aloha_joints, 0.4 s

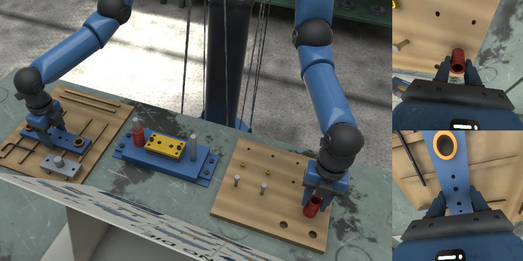R joints 26 25 59 0 -84 -108, 531 -433 14, 0 0 -100, -99 14 0, 56. L joints 14 28 61 2 -84 -22, 607 341 52, 10 -1 -99, 13 99 0, 35. Torso joints 825. Base. Camera 1112 138 842, -64 -14 -75, -22 98 1
[0.249, 0.492, 1.062, 0.038, -1.459, -0.385, 0.37, 0.448, 0.439, 1.031, -0.001, -1.468, -1.883, 0.59, 0.825, 0.000, 0.000, 0.000]

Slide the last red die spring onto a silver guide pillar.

[0.217, 0.451, 1.204, 0.035, -1.557, -0.349, 0.26, 0.449, 0.433, 1.041, 0.002, -1.468, -1.886, 0.49, 0.825, 0.000, 0.000, 0.000]
